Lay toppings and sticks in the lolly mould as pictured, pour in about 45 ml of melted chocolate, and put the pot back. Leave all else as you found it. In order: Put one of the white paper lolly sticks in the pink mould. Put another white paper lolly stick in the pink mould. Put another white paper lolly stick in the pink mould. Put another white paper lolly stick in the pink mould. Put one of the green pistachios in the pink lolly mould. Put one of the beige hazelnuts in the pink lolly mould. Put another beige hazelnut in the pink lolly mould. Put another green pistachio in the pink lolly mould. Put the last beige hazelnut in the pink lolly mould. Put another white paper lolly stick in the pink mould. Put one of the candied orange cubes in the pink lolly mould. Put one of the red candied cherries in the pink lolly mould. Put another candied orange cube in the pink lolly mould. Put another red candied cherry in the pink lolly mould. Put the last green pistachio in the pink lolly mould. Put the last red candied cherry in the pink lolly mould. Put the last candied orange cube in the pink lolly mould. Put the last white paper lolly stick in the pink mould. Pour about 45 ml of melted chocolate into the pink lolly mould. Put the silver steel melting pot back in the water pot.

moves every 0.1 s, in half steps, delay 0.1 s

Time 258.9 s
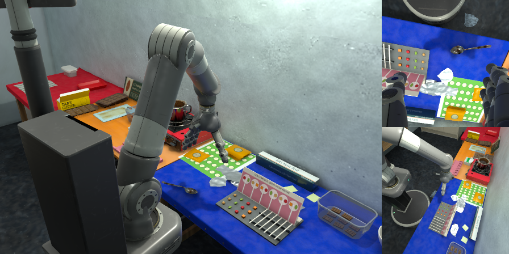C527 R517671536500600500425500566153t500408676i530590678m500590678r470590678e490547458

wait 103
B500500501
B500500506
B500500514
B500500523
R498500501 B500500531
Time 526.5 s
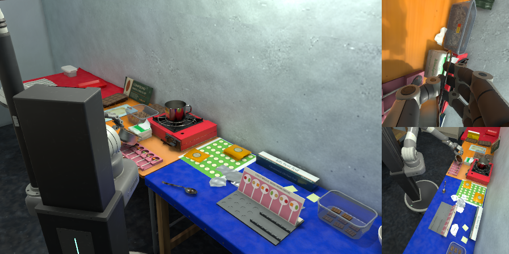C527 R402698651567546558523412542000t500491675i530504677m500509679r470496674e342608532

hold
R502498504495504504500
R504496509494506511500
R509494514491504513500
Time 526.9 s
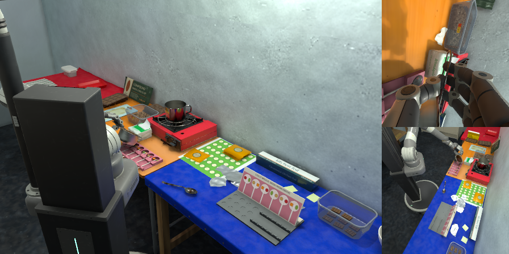C527 R402698651567547557525413543000t500491675i530504677m500509679r470496674e343606533

R508494512488500512500
R507494510488500512500
R508496507488500512500
R507496506489500510500
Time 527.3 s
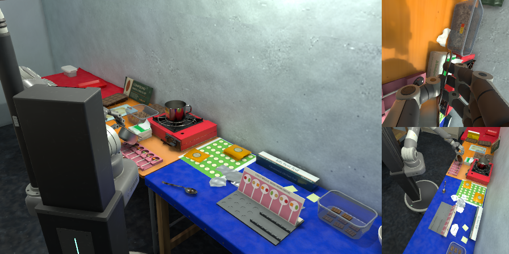C527 R404698653563557552534419548000t500491675i530504677m500509679r470496674e351597539

R506496504492500506500
R503498501495500504500
hold
hold
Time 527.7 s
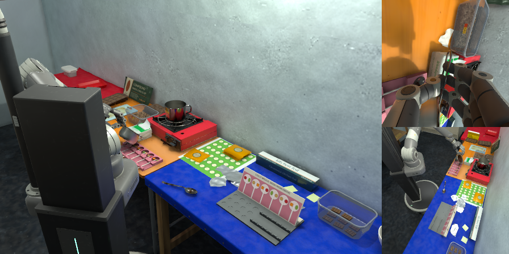C527 R405697654559563549539424551000t500491675i530503677m500509679r470496674e357592543

hold
R500498500
hold
hold
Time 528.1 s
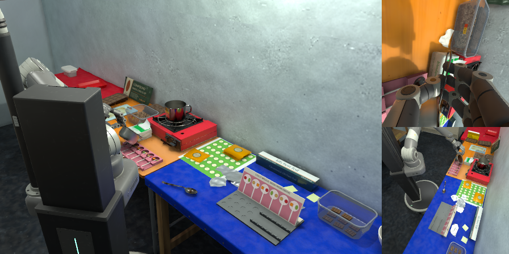C527 R405697654559564549539424552000t500491675i530503677m500509679r470496674e357592543

hold
hold
hold
hold
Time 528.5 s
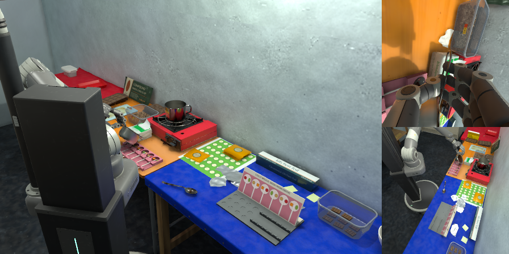C527 R405697654559564549539424552000t500491675i530503677m500509679r470496674e357592543

hold
hold
R499500498499500498500
R496500495503500492500
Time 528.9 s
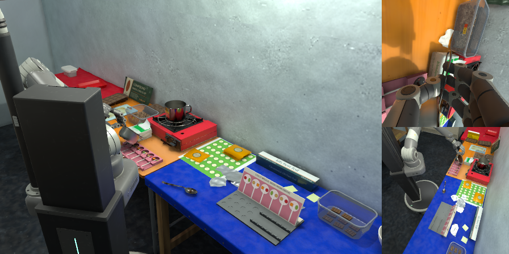C527 R405697654559564549539424552000t500491675i530503677m500509679r470496674e357592543

R492500493507500488500
R489502490511500486500
R491502491511500486500
R491502491508500485500
